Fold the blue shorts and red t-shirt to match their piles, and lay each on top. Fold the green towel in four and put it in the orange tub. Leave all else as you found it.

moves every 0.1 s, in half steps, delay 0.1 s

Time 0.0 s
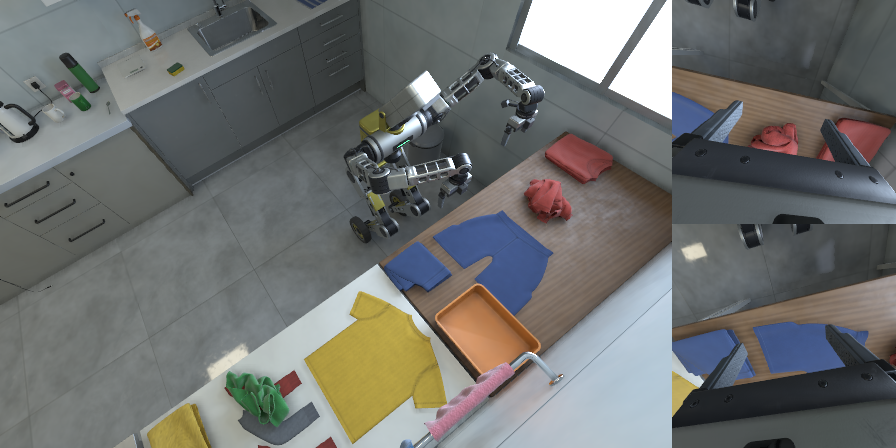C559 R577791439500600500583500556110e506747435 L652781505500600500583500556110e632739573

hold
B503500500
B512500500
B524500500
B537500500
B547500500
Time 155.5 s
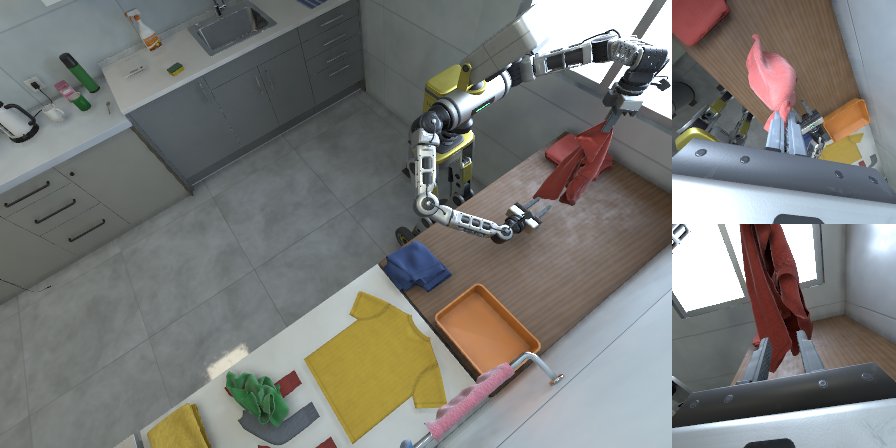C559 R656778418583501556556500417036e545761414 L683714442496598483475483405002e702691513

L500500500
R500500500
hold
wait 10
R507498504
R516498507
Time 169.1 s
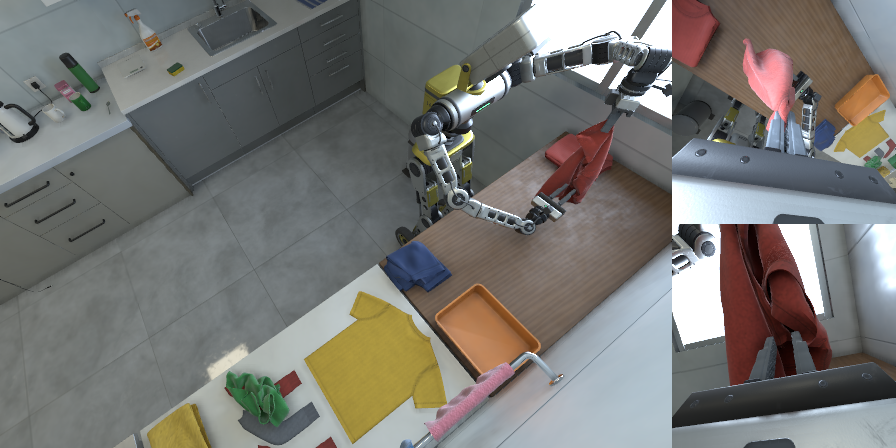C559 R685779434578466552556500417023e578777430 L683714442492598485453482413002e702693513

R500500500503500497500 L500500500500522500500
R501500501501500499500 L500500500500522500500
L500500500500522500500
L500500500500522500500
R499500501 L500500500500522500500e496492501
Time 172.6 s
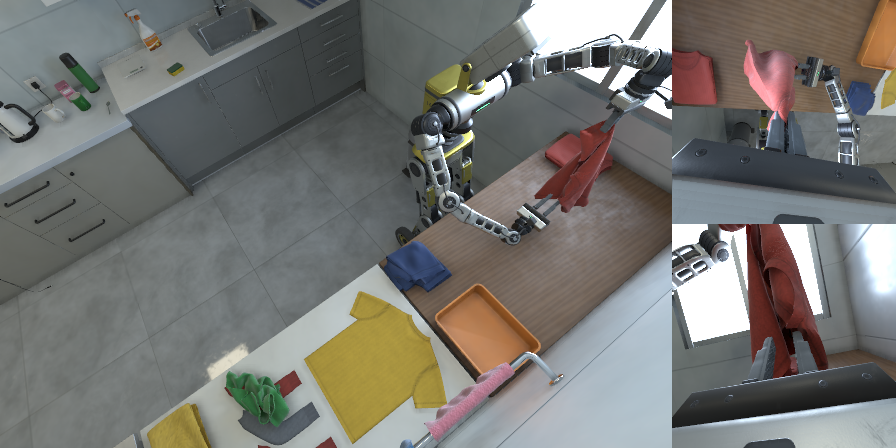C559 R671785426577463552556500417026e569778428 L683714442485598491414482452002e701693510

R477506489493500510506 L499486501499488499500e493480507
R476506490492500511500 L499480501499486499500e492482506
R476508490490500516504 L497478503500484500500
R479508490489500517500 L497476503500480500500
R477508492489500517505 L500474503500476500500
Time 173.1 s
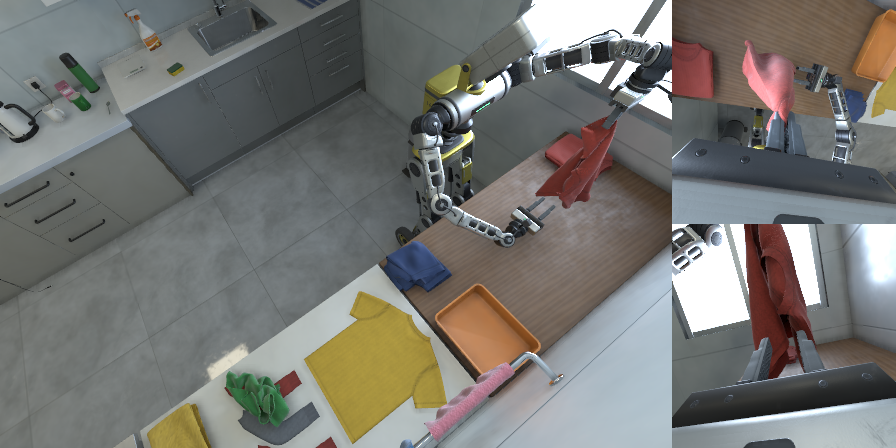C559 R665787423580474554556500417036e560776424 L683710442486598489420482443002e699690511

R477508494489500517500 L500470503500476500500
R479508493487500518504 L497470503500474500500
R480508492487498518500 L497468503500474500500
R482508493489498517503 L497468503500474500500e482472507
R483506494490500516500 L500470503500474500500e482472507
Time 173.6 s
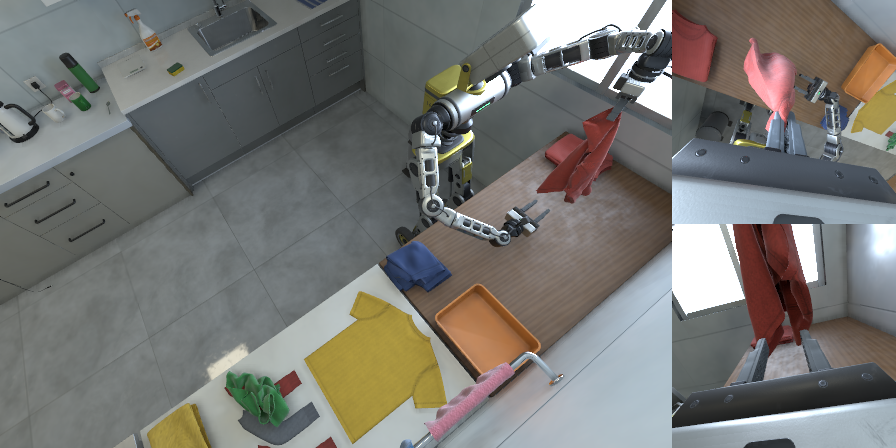C559 R660789422583492555556500417045e551770419 L682703443488598486434482427002e697686511

R484504496490500513500 L499470504500474500500e483478503
R487504496493500510500 L497472503500476500500
R492504497494500508500 L499474501500478500500
L499476501500480500500
R497500500499500501503 L497480503500484500500
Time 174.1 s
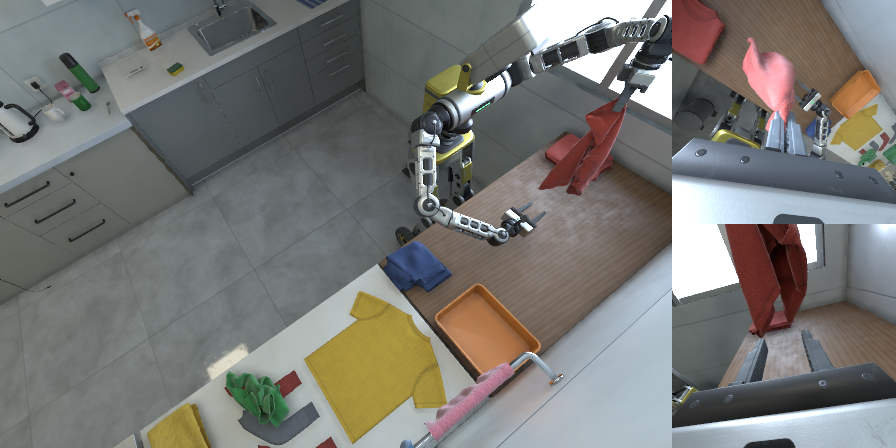C559 R656791420583508556556500417048e546765416 L682694444492598484454482413002e692680512

L499484501500486500500
L501488501500490500500e487486504
L501492501500494500500
hold
hold
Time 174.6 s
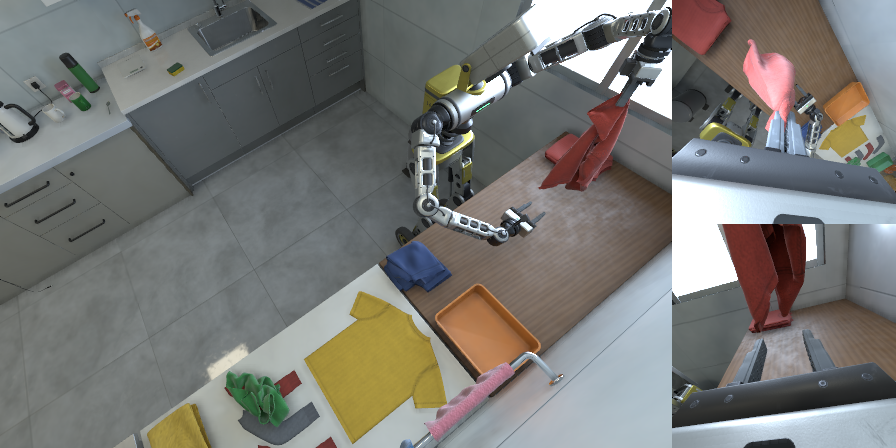C559 R655791420583509556556500417051e546765416 L682690444494598483464482408002e689677513

hold
hold
hold
hold
hold
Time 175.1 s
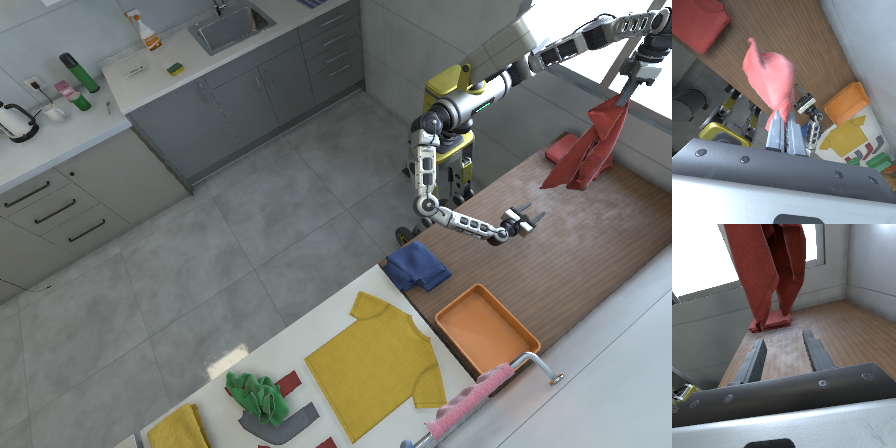C559 R655791420583509556556500417051e546765416 L682690444494598483464482408002e689677513

hold
hold
hold
hold
hold
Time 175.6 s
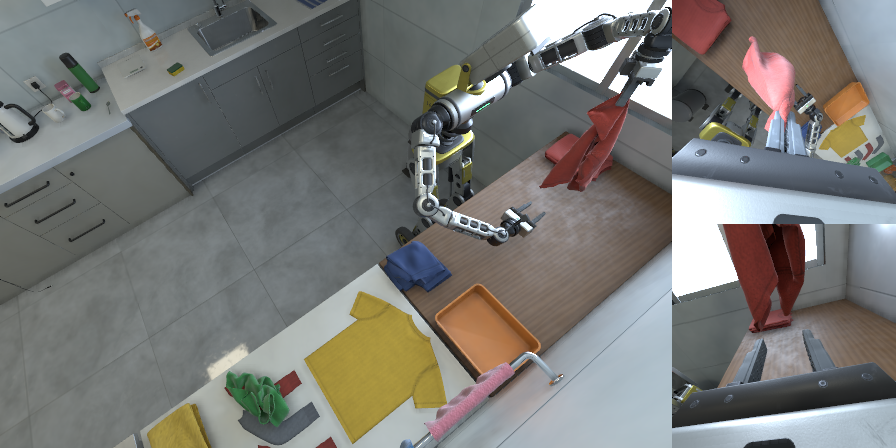C559 R655791420583509556556500417051e546765416 L682690444494598483464482408002e689677513

hold
R501502501
R501504510501500499500
R501504518503500497500
R501506524503500494500
R503508528503500494500
R504508533504500496500
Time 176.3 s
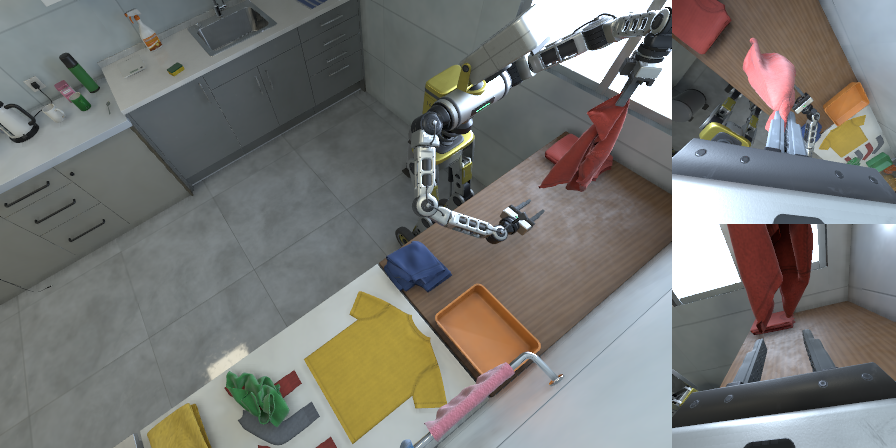C559 R656792423583506556556500417051e546767417 L682690444494598483464482408002e689677513

R506508534503500494500
R503510537503500494500
R503510537504500493503
R504510538506500494500
R504510538506500494500
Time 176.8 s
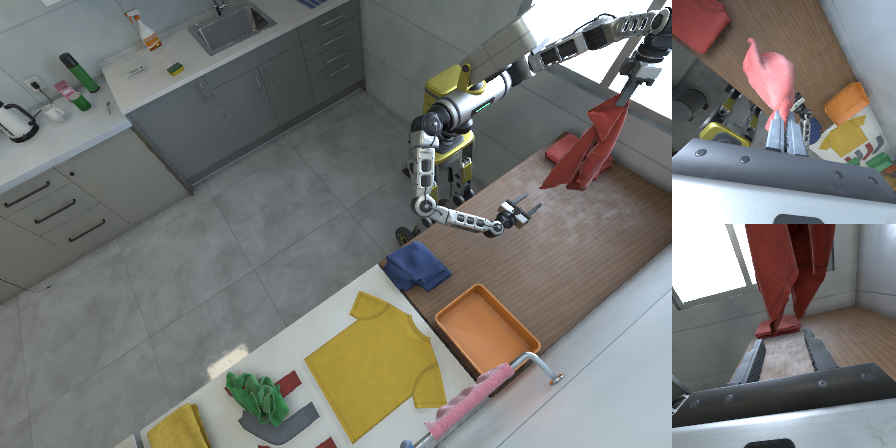C559 R657794433583500556556500417054e545772421 L682690444494598483464482408002e689677513

R503510534503500494500
R503508534503500494500e503514511
R503508531503500494500
R503508525503500494500 L500500500
R501506521
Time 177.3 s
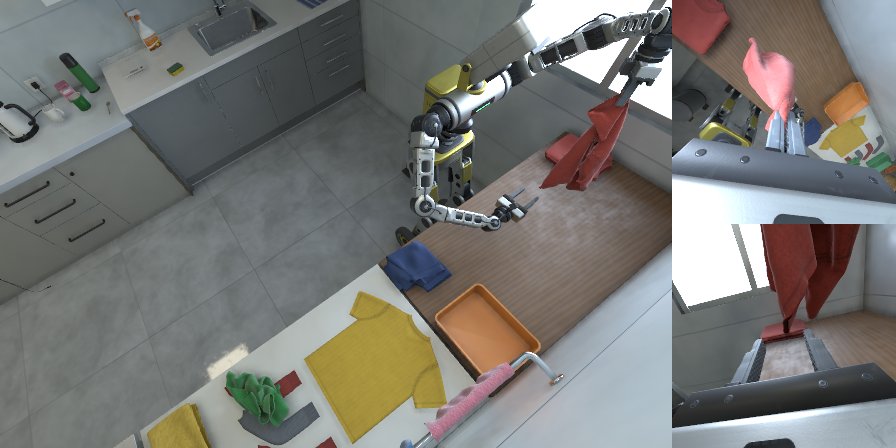C559 R658797443583493556556500417054e545777424 L682690444494598483464482408002e689677513

R501504516501500499500
hold
R500502503
hold
hold
R508500503504500496497
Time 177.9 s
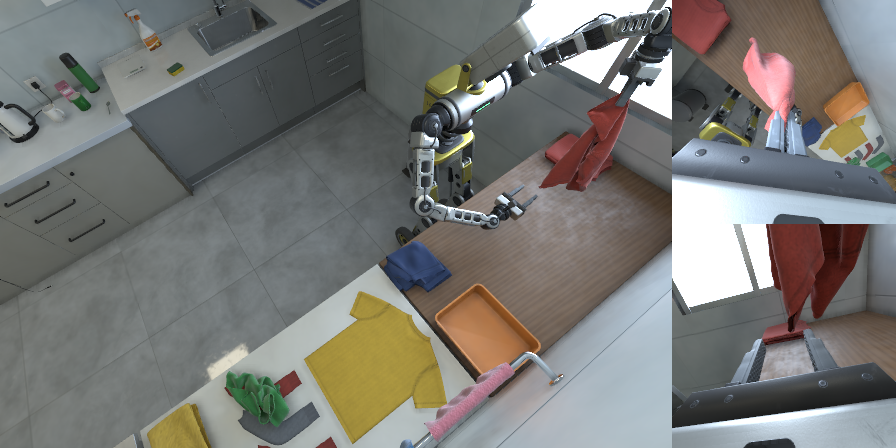C559 R658798445583491555556500417054e545779426 L682690444494598483464482408002e689677513

R518502507507500490500
R525504508508500486494 L500500500
R527502510511500483491
R530502510511500483500
R530504510510500484500
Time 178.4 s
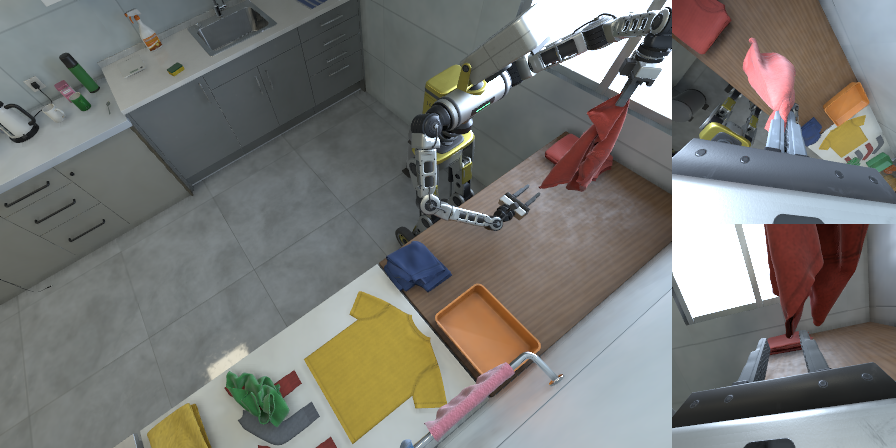C559 R664798448581478555556500417042e552784431 L682690444494598483464482408002e689677513

R528502511508500489500
R524502513506500494500
R521500513503500497500
R520498511501500499497
R520494511500500500497
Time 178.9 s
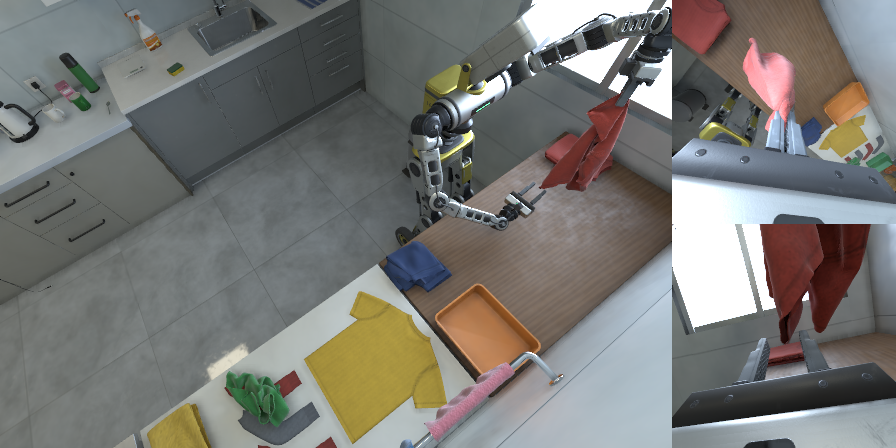C559 R670799451579468553556500417040e562788437 L682690444494598483464482408002e689677513

R518492510
R516492510
R514492508
R513494507
R510496507
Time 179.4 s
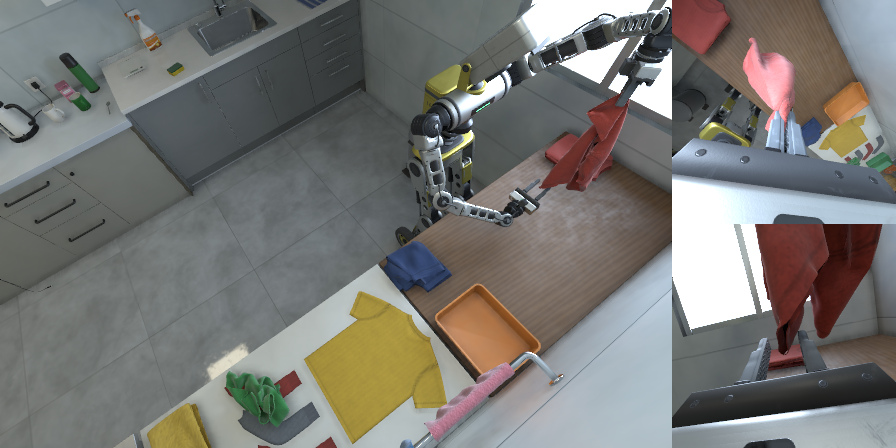C559 R675797453579469553556500417039e566788438 L682690444494598483464482408002e689677513

hold
hold
hold
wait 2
R500498500500500500491
R500498500500500500481
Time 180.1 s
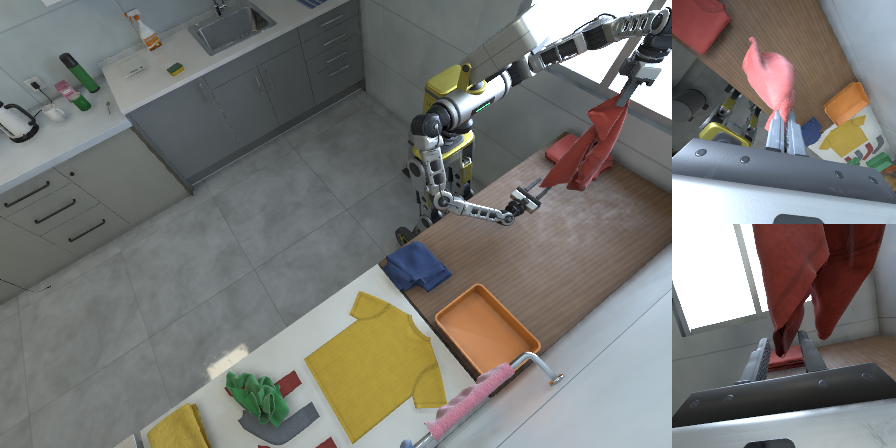C559 R676796454579469553556500417039e566788438 L682690444494598483464482408002e689677513

R501498501
R501498501500500500490
R501496501
R500496500500500500495
R500498500500500500495
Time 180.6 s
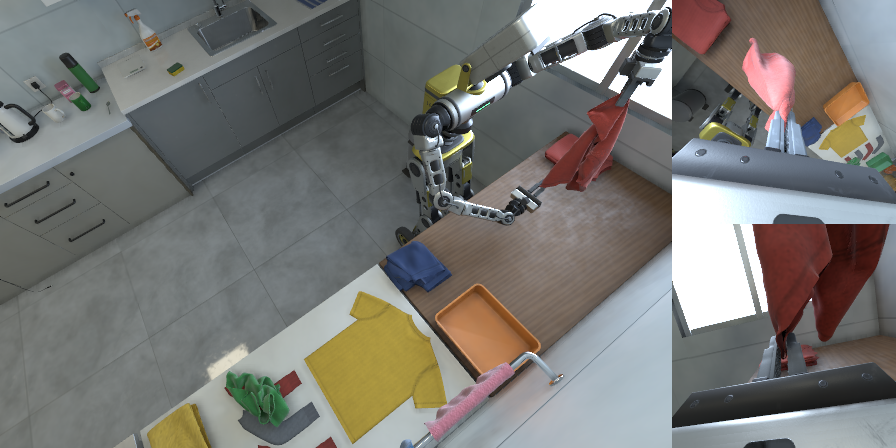C559 R676796454579469553556500417003e566788438 L682690444494598483464482408002e689677513

R501498501
hold
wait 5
R499500499
R493496496497500503500 L500500503500496500500
R486492494494500506500 L500500506500492500500
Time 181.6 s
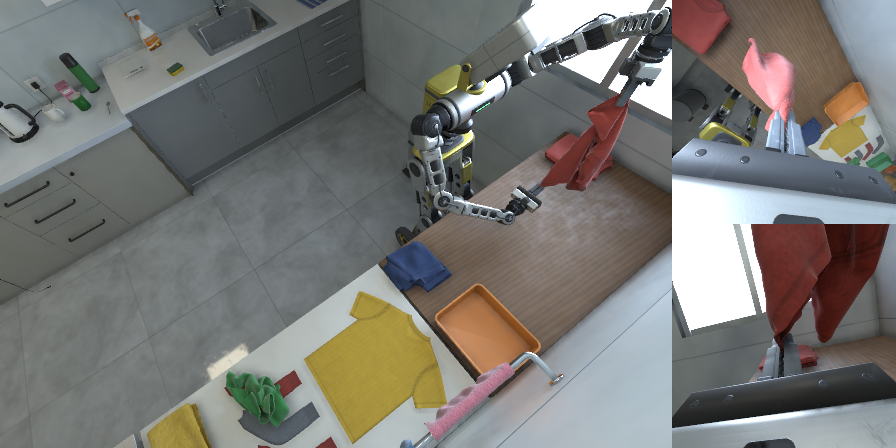C559 R676795454579469553556500417003e566788438 L682690444494598483464482408002e689677513

R479488493494500508500 L499498507500488500500
R475486492493500510500 L500498508500488500500
R473484490493500510500e460476466 L500500508500486500500
R472484489493500510500 L500500508500484500500
R469484489492500511500 L500500508499484499500
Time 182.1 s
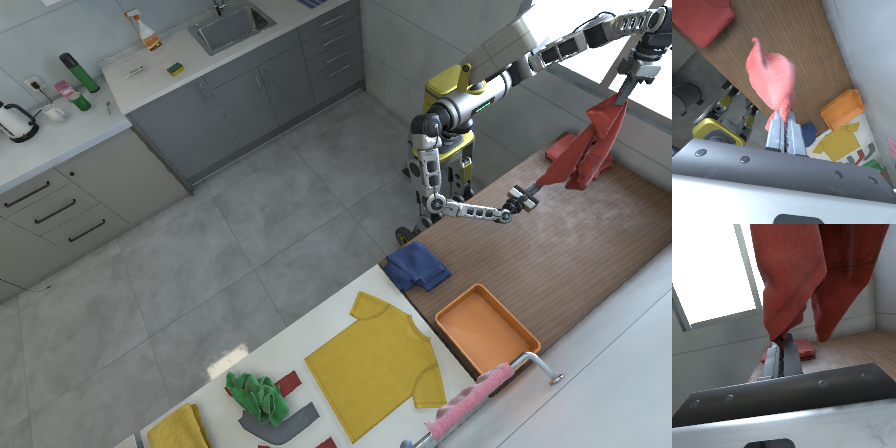C559 R671793452581477555556500417003e557784431 L682690446495598483472482406002e690676515

R467482487490500513500 L500500511499484499500
R469482489492500514500 L501500513500482500500
R469482489492500514500 L500498511500482500500
R469482489490500513500 L499498513500482500500
R469482489490500513500 L500500514500480500500
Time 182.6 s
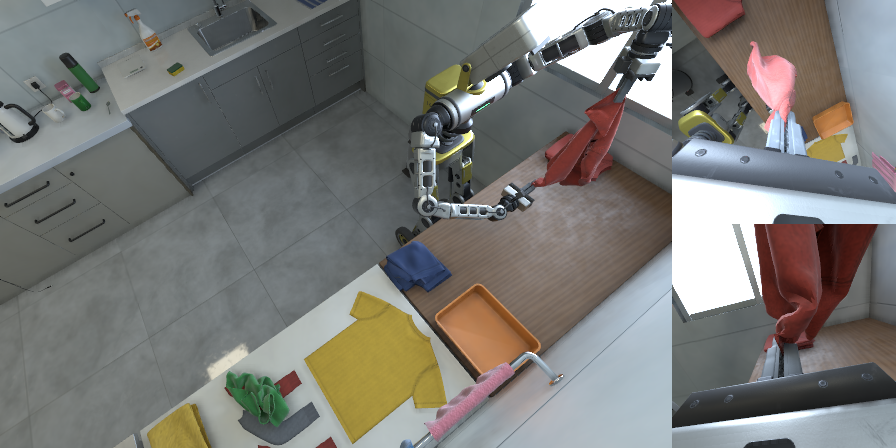C559 R662787449583493555556500417003e546775423 L682690449499598482489482402002e691676518

R469484489492500514500 L501500513500480500500
R469484489490500516500 L501500513500480500500
R467484487489500517500 L499500513499480501500e499492518
R466482489487498518500 L500500514499478501500
R465482487487498518500 L500498514499478499500
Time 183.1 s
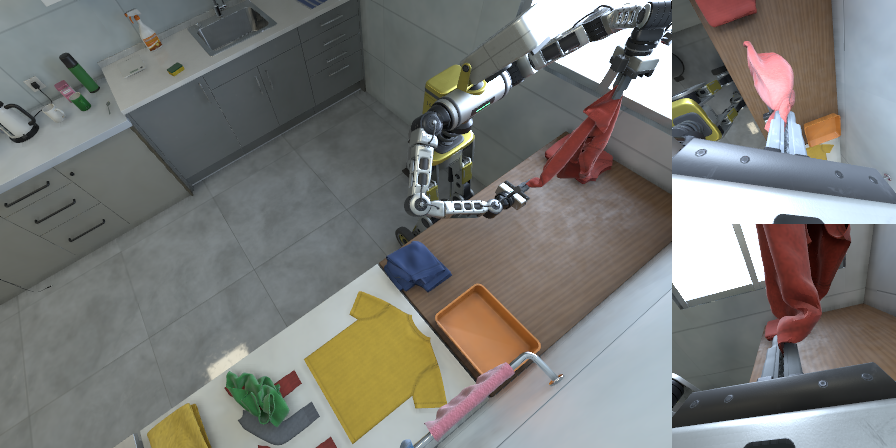C559 R654783446583510555555500417003e537762416 L682690452502598481508481402002e692675523

R463482486486500520500 L500498514500480500500
R462482487486500520500 L499500513500480500500
R463482486486500520500 L500500514500480500500
R463482486486500523500e482420490 L501500513500480500500
R462482487486500523500e483420494 L501500513500482500500
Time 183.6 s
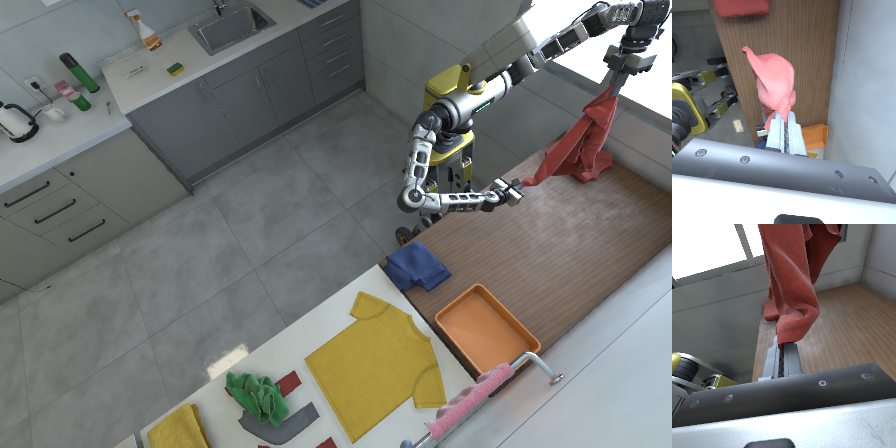C559 R645778443580529553555499417003e530743411 L681690455506598481525480405002e692674526

R465484487486500523500 L500500511500482500500
R465484487487498521500 L500498511500482500500
R465484487486498520500 L500498511499484499500
R466484489487500518500 L499500510499486499500
R469486489487500518500 L499500510500486500500
